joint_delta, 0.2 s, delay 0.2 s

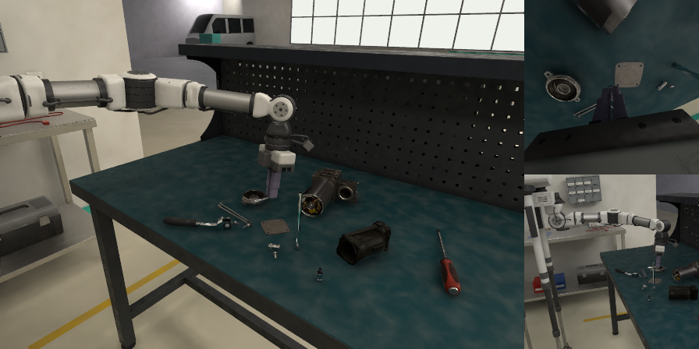R joints 2 88 95 59 82 89 -37, 769 -342 79, -15 0 -99, -39 -92 6, 6. Torso joints 674. Camera 124 -827 478, 72 58 -40, 63 -78 1

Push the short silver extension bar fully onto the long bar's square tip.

R437518470667567369606494
